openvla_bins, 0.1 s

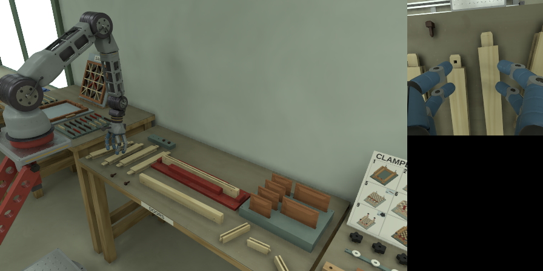R -461 73 1594, -11 96 26, -75 -25 61, 64, tips 18 -40 147, 18 40 147, -18 40 147, -18 -40 147. Base. Camera 872, 1 -89 -45

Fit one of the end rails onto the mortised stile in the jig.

122 120 143 134 132 126 130 128 128 128 128 128 128 128 128 128 128 128 128 128 128 128
